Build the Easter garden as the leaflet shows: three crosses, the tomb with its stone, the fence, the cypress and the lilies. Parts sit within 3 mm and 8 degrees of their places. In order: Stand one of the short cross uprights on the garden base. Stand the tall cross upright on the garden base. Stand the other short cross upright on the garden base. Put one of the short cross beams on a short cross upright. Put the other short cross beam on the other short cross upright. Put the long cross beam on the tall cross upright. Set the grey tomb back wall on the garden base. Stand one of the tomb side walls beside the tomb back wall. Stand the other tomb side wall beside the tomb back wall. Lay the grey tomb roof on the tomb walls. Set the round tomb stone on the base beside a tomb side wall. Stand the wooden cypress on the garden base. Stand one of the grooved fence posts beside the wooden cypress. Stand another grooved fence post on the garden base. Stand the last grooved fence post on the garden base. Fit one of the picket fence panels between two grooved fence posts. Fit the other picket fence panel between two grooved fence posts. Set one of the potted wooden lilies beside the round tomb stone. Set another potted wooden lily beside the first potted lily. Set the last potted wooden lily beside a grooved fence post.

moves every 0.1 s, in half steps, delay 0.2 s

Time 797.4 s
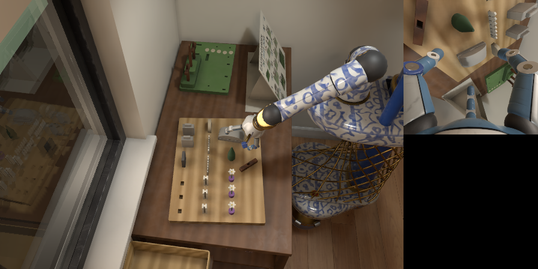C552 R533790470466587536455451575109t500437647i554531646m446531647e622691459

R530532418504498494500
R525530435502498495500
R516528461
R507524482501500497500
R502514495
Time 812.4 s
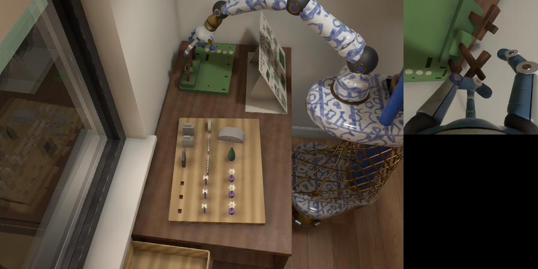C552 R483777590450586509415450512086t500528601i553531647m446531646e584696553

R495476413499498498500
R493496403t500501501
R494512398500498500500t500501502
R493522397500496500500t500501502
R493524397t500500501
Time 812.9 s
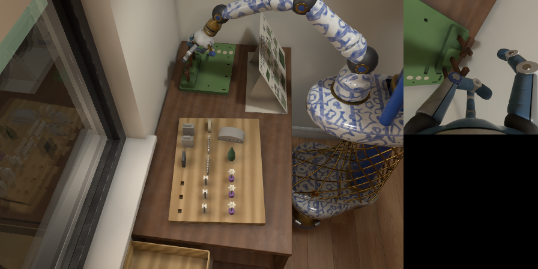C552 R482771569450586508414450511085t500528600i553531647m446531646e586688542

R493526397499498498500t500499498
R493526397499498498500t500499497
R495526396
R495524396498498501500
R495524396498496501500
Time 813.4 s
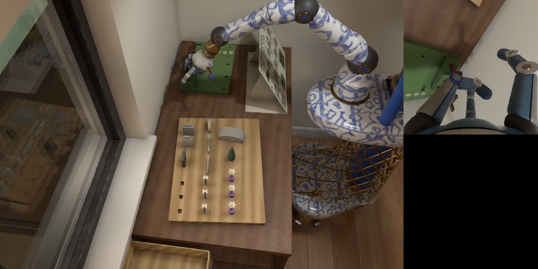C552 R481778541451587506414450509085t500527599i553531647m446531646e584686527

R494524398t500500501
R493524397500498500500
R493524397500498500500t500500501
R493526397500496500500t500501502
R494524398
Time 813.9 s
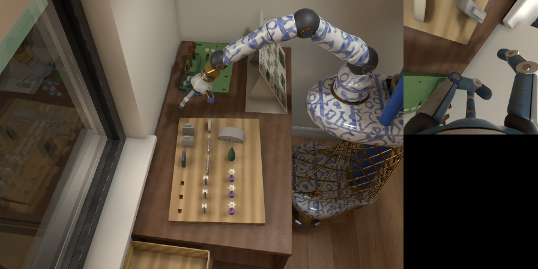C552 R479784514450587505414450507085t500527600i553531647m446531646e582689512

R494524398500498500500
R495524396t500499498
R495524396498496501500
R493524397
R492524399
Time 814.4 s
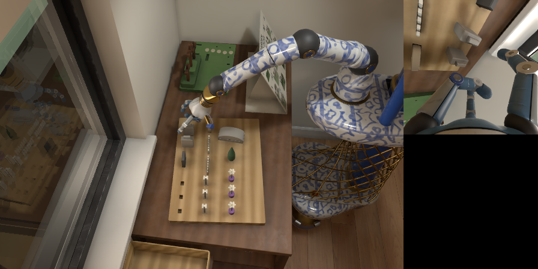C552 R478791486451587504413451505085t500528600i553531647m446531646e580698495

R494524400500498500500
R496522415
R497520436499498503500t500501501
R497520462499498503500
R499520483t500501502
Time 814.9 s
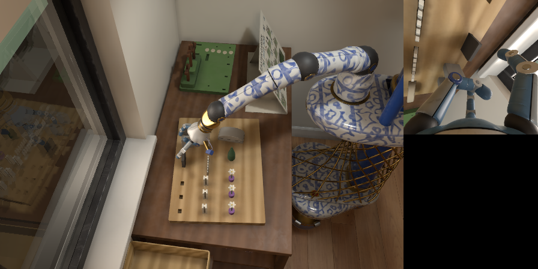C552 R477797461451587502413451504085t500527599i553531647m446531646e580710482

R500514496t500500502
R500504500t500500501
Rt500499498
Rt500499497
hold
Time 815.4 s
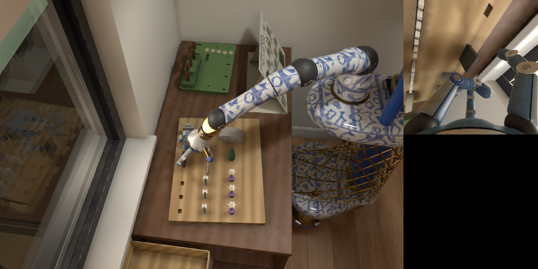C552 R476801458450587502413450503085t500528602i553531647m446531646e579715480

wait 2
Ri485491500m515491500
Rt500501501
Rt500501502i487492500m513493500
Rm506497500
Rt500500502
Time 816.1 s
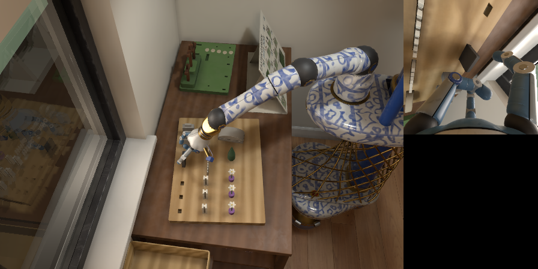C552 R476801458450587502413450503069t500527599i543525647m457525647e579715480

Rt500500502
hold
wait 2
R500516500
R500532500501500497500
R498536501
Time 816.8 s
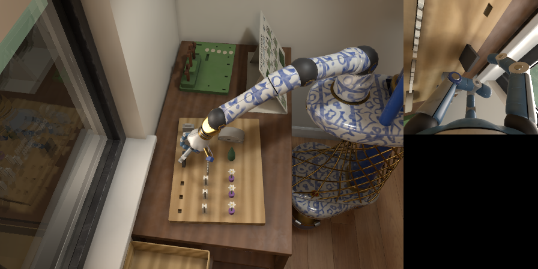C552 R476801458450587502414450503061t500528603i538522647m462522647e579715480

R501532502
R500524500
R502520499
R500510500
hold
